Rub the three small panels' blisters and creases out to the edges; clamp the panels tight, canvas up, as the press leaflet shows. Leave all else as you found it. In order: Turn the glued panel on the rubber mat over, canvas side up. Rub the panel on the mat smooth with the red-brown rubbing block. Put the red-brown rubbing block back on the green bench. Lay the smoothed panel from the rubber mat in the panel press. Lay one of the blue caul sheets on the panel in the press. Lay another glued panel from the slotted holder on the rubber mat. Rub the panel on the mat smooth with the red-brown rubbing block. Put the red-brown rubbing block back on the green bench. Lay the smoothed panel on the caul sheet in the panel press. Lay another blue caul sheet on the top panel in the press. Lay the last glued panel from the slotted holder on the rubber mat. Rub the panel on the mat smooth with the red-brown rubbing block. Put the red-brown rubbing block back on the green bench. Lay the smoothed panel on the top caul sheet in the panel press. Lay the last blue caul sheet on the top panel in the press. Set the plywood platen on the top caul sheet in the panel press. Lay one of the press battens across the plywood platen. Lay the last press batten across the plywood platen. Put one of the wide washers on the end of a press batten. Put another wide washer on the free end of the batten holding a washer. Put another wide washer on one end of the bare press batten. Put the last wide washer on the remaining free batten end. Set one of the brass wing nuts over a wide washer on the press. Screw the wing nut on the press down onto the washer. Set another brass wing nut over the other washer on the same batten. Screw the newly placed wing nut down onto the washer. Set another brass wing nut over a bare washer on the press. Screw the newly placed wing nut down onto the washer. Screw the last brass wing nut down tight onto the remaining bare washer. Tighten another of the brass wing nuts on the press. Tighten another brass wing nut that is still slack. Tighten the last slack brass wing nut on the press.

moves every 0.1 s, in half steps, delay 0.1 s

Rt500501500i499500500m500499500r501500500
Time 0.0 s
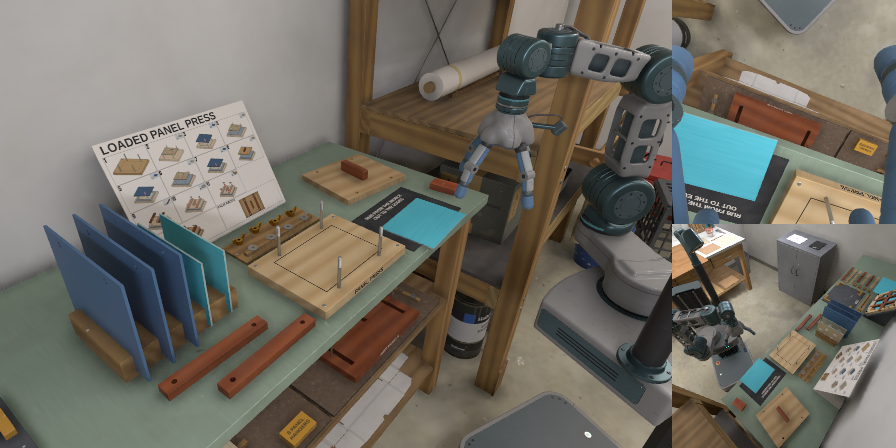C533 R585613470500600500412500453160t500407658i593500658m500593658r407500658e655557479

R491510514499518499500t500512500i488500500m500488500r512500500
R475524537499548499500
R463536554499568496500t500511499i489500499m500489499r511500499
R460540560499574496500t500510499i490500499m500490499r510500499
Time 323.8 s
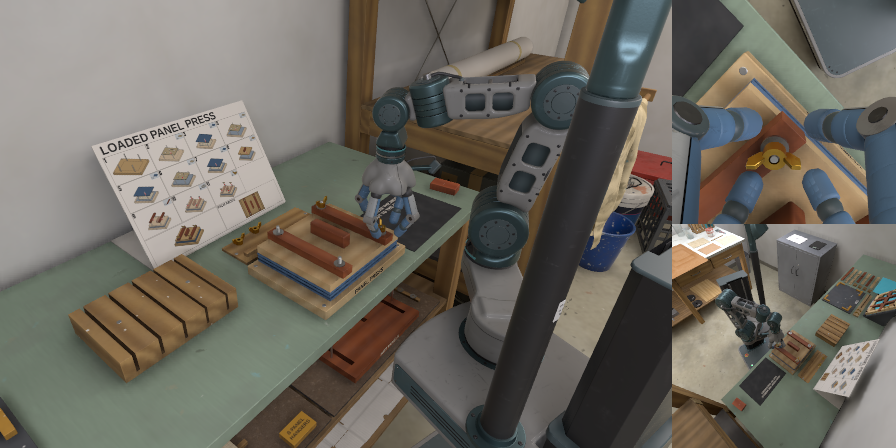C533 R528638465501600500439501421052t500464657i534500657m500535657r461500657e594557442

R510500496r503500500
R518500505r502500500
R531500515
R541500508
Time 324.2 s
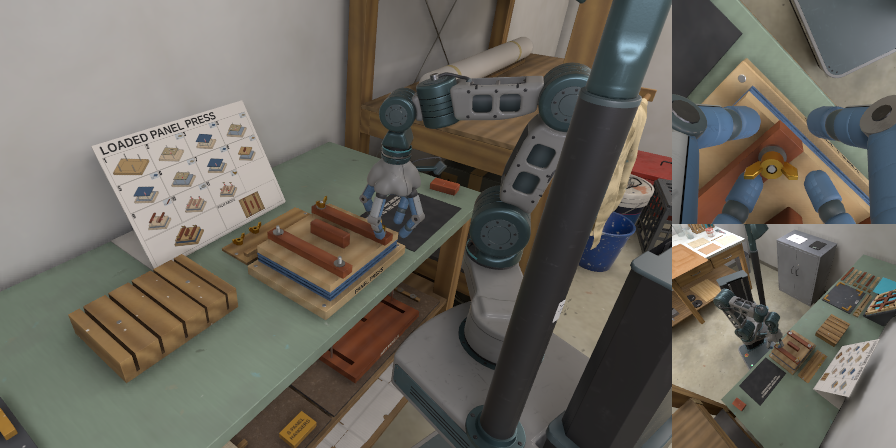C533 R531638465500600500439500421054t500463657i536500657m500536657r463500657e597558441

R543502490
R533500471r503500500
R520500460
R499500455r506500499
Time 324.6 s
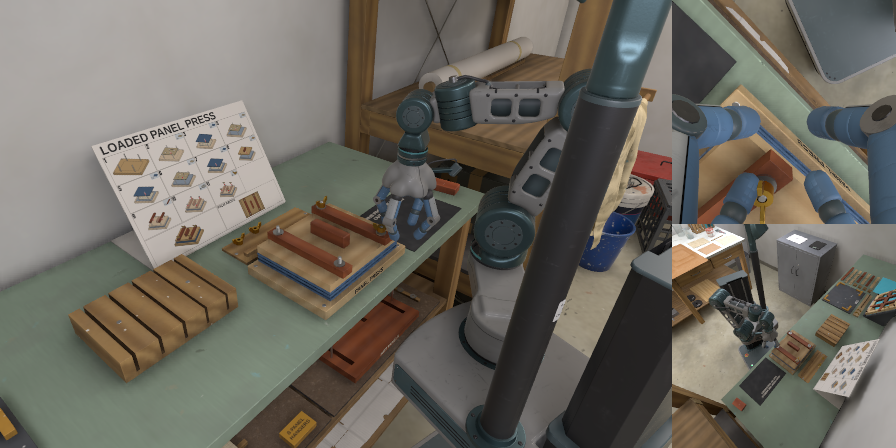C533 R539638462500600500439500421054t500463657i536500657m500536657r460500658e607560439

R479500460
R463500475r506500498
R452500490
R456502511
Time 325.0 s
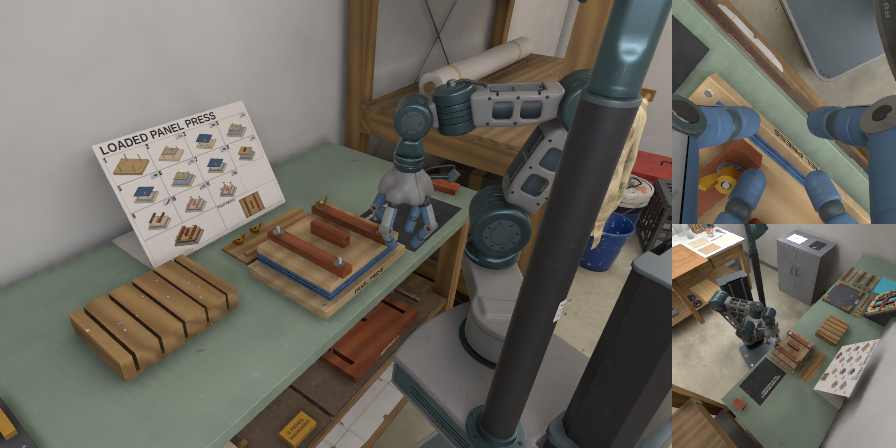C533 R533638456500600500439501421054t500463657i536500657m500536657r469500656e603560442

R465502530r497500501
R483502540r494500502
R501502545r493500502
R521500540r492500502
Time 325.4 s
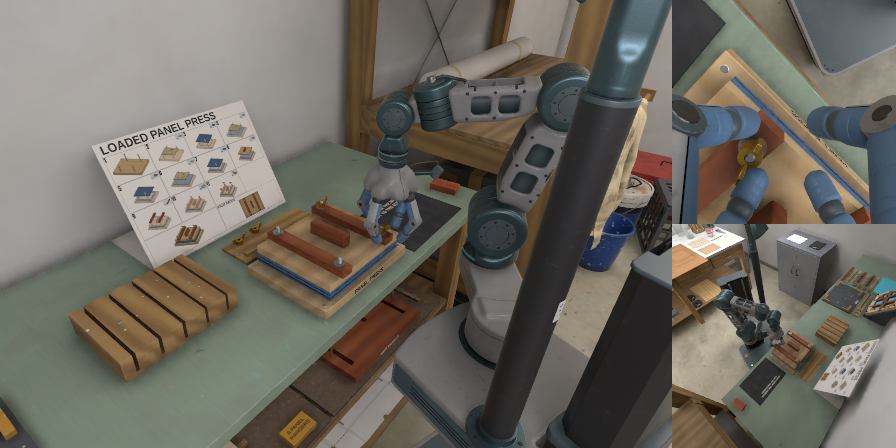C533 R529638463500600500439500420054t500463657i536500657m500536657r468500656e596558442

R537500528r493500502
R545500507r495500501
R544500489
R533500471r501500500
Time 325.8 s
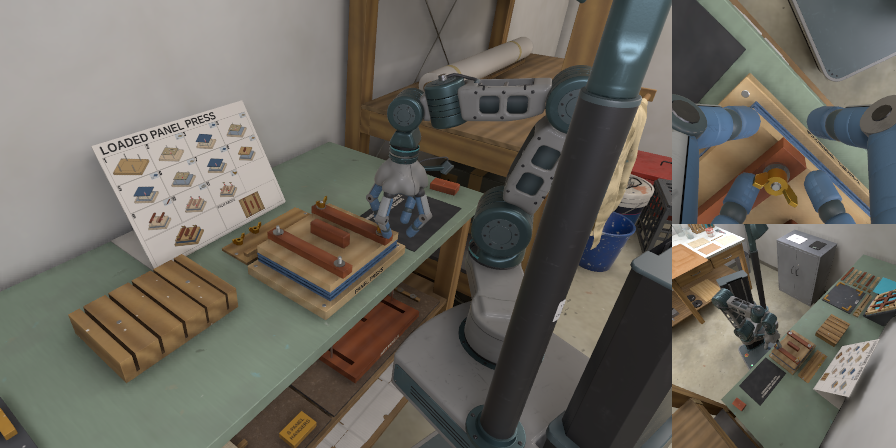C533 R537638465500600500439500421054t500463657i536500657m500536657r458500659e603559439

R520502460r504500499
R499502455r507500499
R477500458r508500499
R460500472r507500499
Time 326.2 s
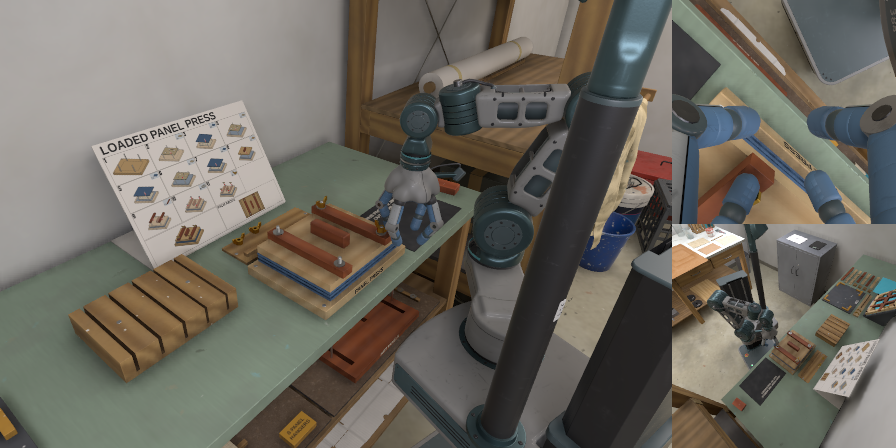C533 R538638458500600501438501421054t500463657i536500657m500536657r461500658e607561441

R452500490
R454500513r501500500
R464502529
R482502539r495500501
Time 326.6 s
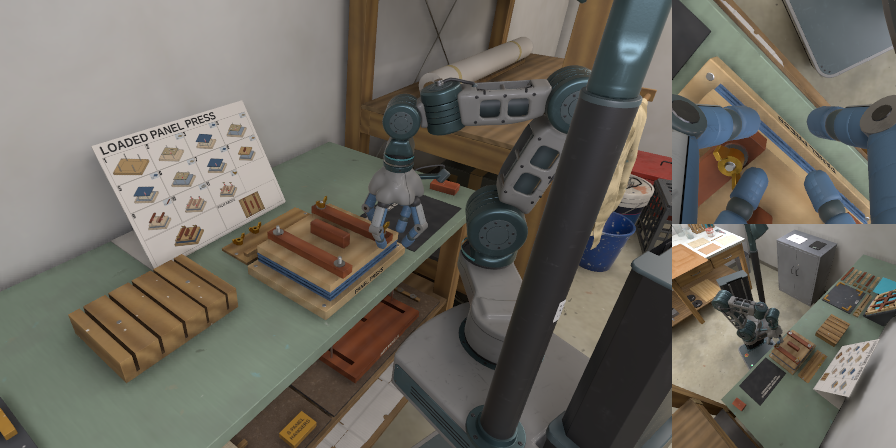C533 R529638458500600500439500421054t500463657i536500657m500536657r469500656e598558442

R501500545r494500501
R521500540r493500501
R537500528r494500501
R545502507r496500501
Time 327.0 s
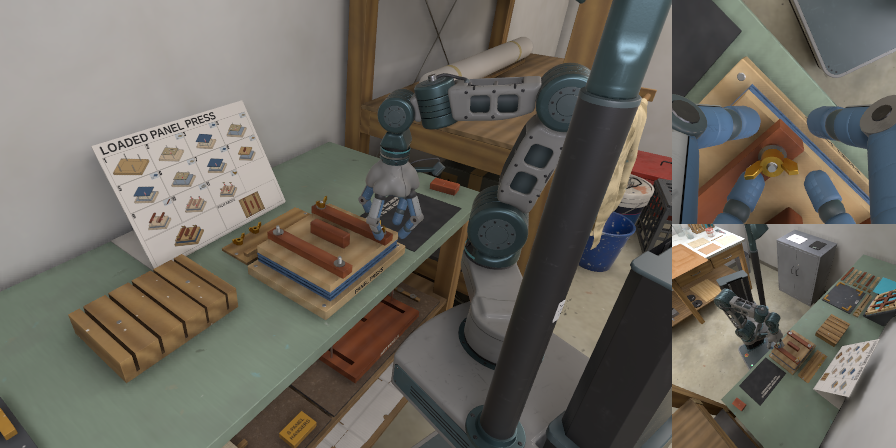C533 R531638466500600500439500421054t500463657i536500657m500536657r463500657e596558441

R544500489
R532500470
R520500460r504500500
R499500455r506500499
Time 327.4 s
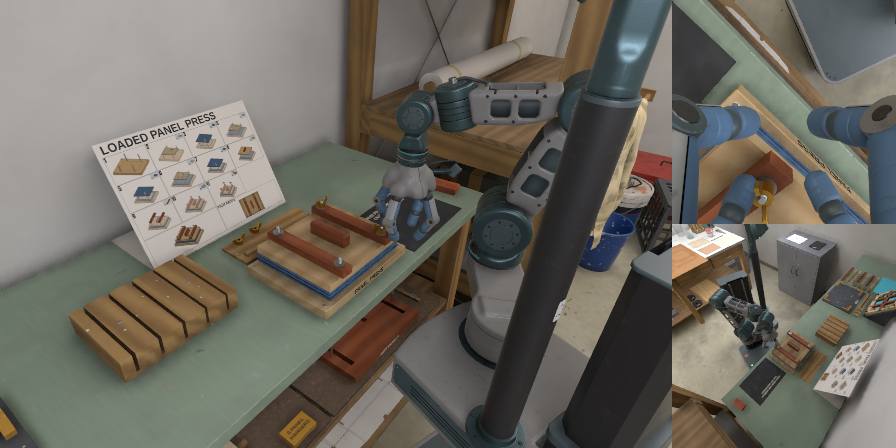C533 R539638462500600500439500421054t500463657i536500657m500536657r457500659e607560439

R479500457r508500499
R460502472
R452502490r505500499
R454502513
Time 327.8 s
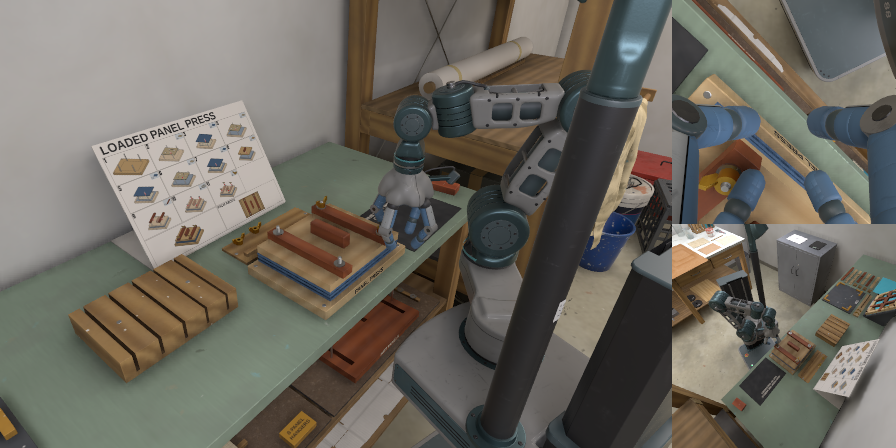C533 R533639456500600500439501421054t500463657i536500657m500536657r468500657e602560442

R464502529r497500500
R483500540r495500501
R501500545r494500501
R523500539r493500501
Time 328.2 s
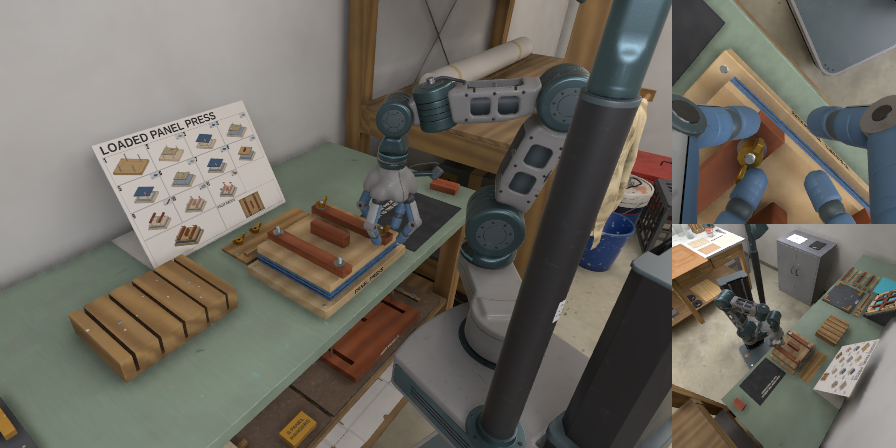C533 R529639463500600500439500421054t500463657i536500657m500536657r467500656e596558442

R537500528r494500501
R545500507r496500501
R544502489
R533502471r502500500
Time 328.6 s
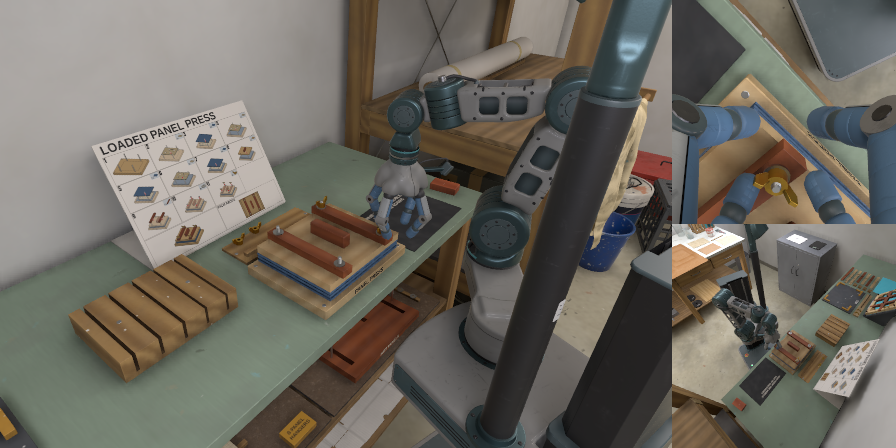C533 R537639465500600500439500421054t500463657i536500657m500536657r458500658e602559439

R520500460r504500500
R496500457r506500499
R479500463r508500499
R477500475r506500499
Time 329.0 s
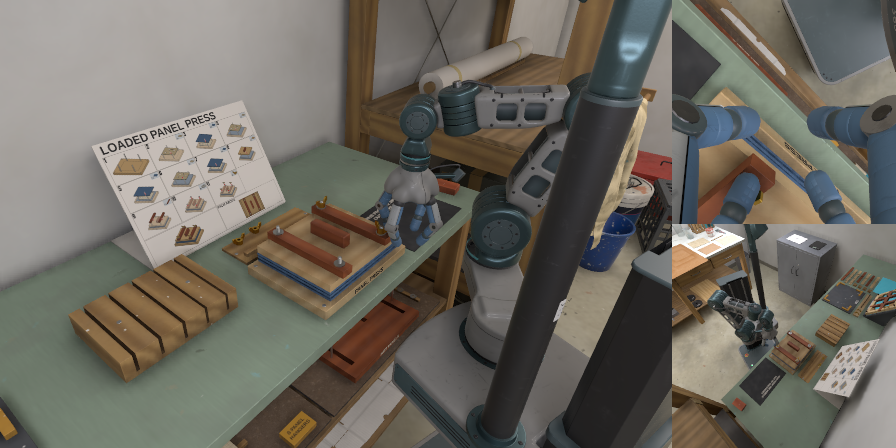C533 R538639458500600501438501421054t500463657i536500657m500536657r462500658e606561440

Rr504500499
R494500497
hold
Rr499500500
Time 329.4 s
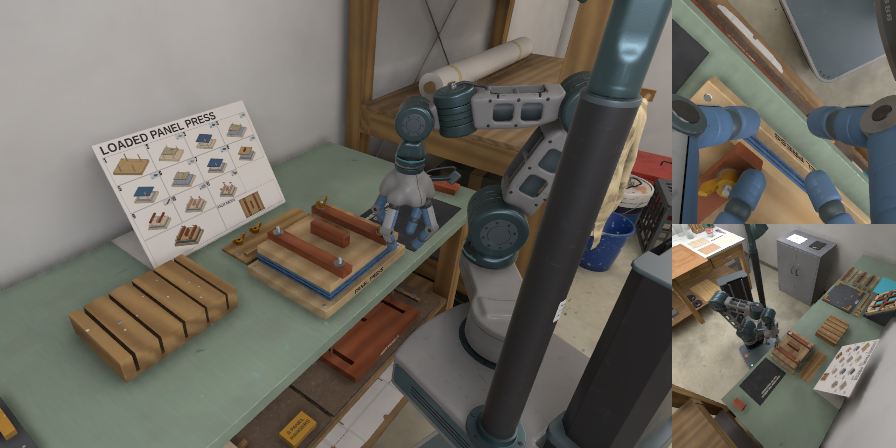C533 R536639456500600500439500421054t500463657i536500657m500536657r467500657e605561441

R494486503t500504500i495500500m500495500r502500501
R486456505500502500500
R461444517500510500500t500511500i488500500m500488500r509500501
R425462534500520500500t500510500i495500500m500495500r505500500
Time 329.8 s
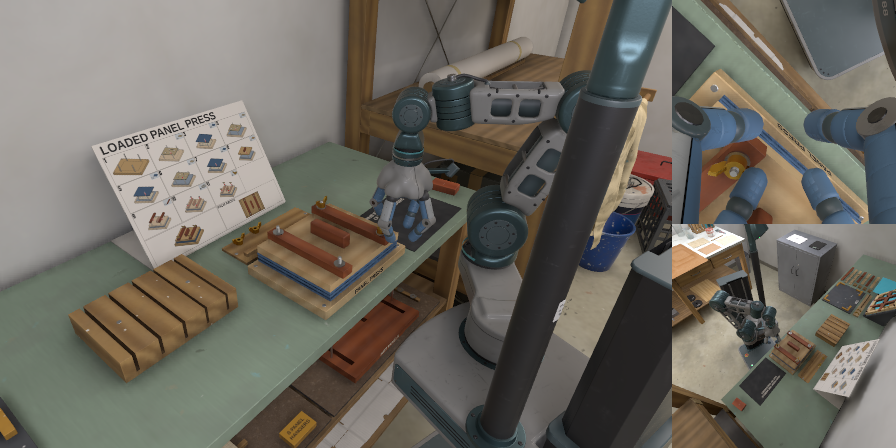C533 R533632458500600500437500423043t500468657i531500657m500531658r470500658e602560441

R395488549500528500500t500504500i495500500m500495500r505500500
R382502556500530500500
R382506556500530500500t500504498i491500497m500491497r509500497
R382508556501530501500t500503500i497500500m500497500r503500500
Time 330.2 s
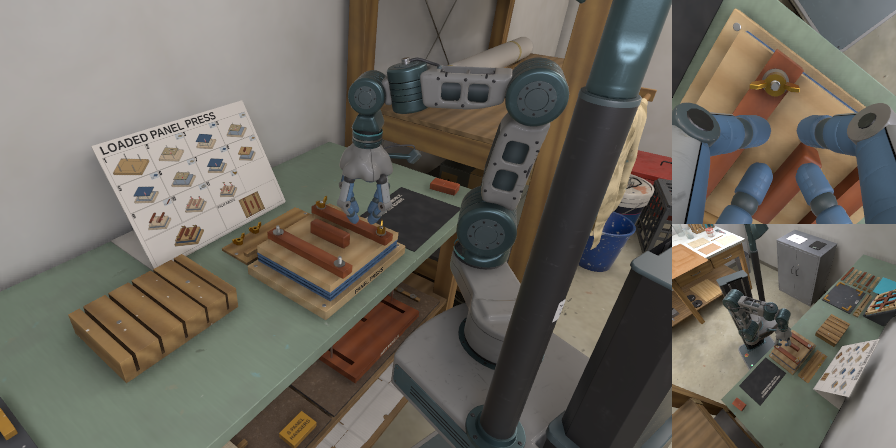C533 R510630468501600499422500437032t500474657i525500657m500525657r475500657e577556446

R382510556501532501500t500505498i492500497m500492497r508500497
R382512556501532501500t500500501i501500501m500501501r498500501
R384516554501532501500t500503499i494500498m500494498r506500498e383526539
R384524554504530502500t500499502i503500502m500503502r496500502e386536539
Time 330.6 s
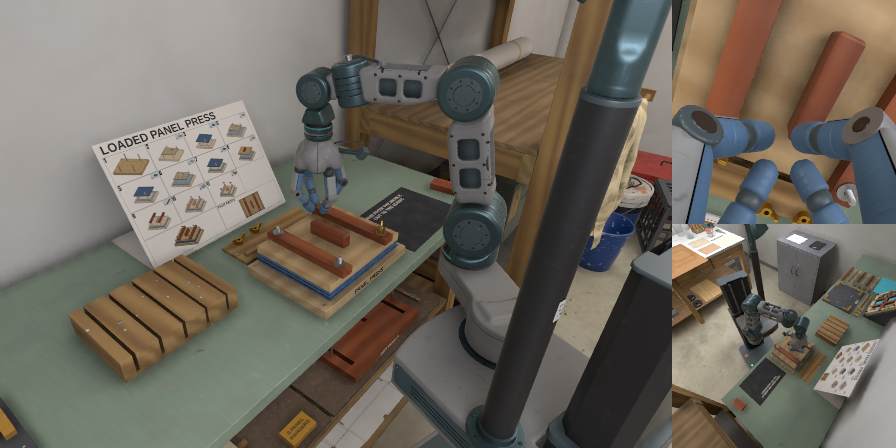C533 R488632478501600499411500454024t500477656i521500656m500521656r480500656e557558451

R386530554504530502500t500499501e384544534
R385534553501530501500
R387534551501530501500
R392532552503528503500
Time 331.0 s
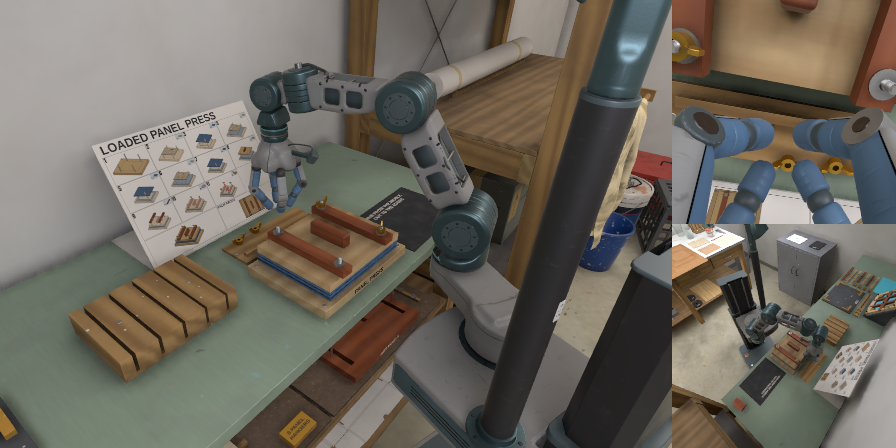C533 R461639491501600499403501476027t500476657i523500657m500523658r477500658e526570460

R415524538503522503500i501500500m500501500
R455512520501512501500
R487502507
hold
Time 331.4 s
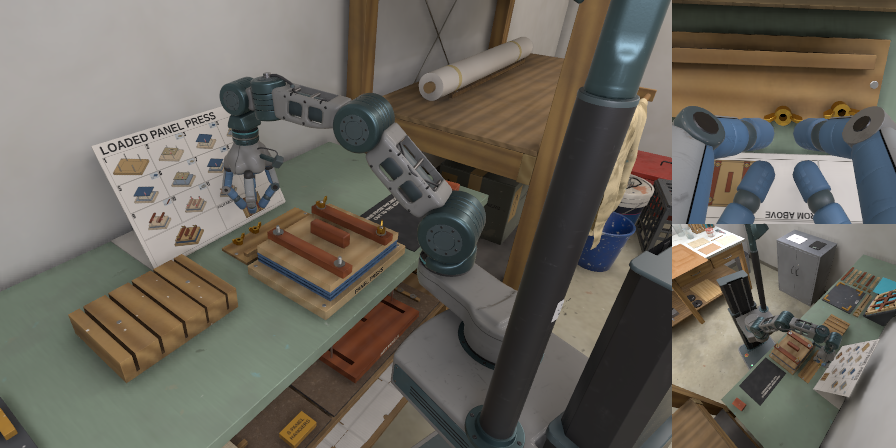C533 R450642495501600500401501486028t500476657i523500657m500523658r476500658e514578463

hold
hold
hold
R503530500
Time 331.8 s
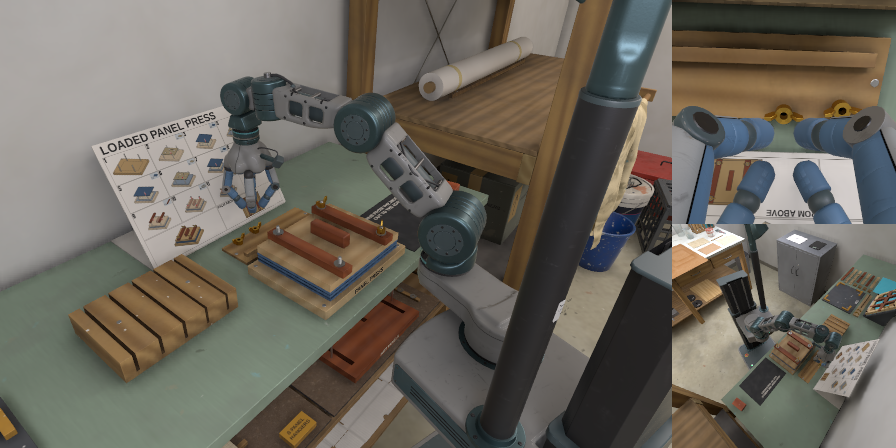C533 R450642496500600500401500486028t500476657i524500657m500524658r476500658e514578463

R503560500501502501500
R503572500
R501564499
R500552500
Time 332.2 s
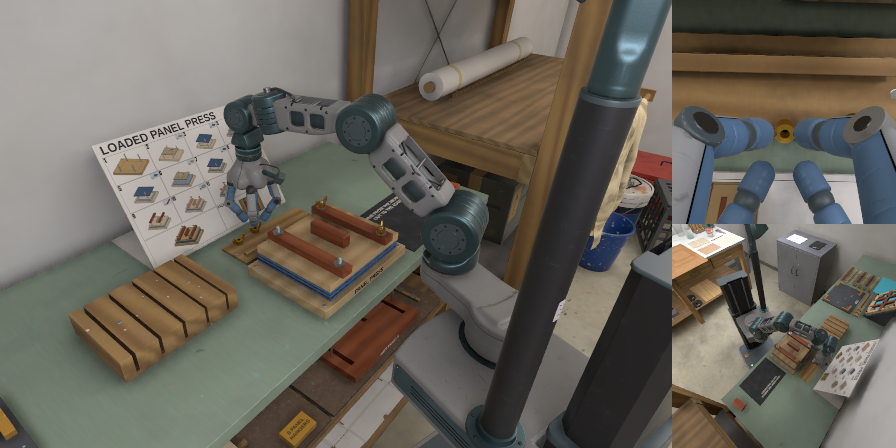C533 R450655495500600501401500487028t500476657i524500657m500524658r476500658e514580463

R501540501
R501520501
hold
Rt500505500i496500500m500495500r505500500
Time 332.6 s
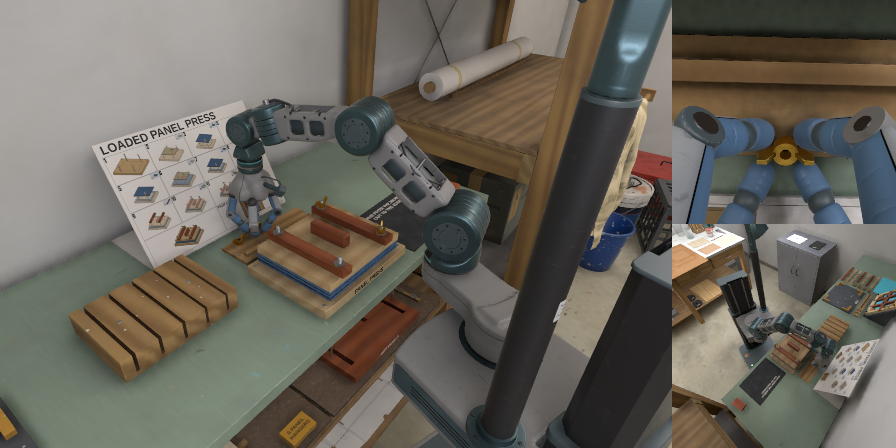C533 R450660496500600501401500487028t500477657i523500657m500524658r476500658e514581464

hold
Ri496500500m500495500r506500500
Rt500505500i496500500m500495500r506500500
Ri496500500m500495500r506500500
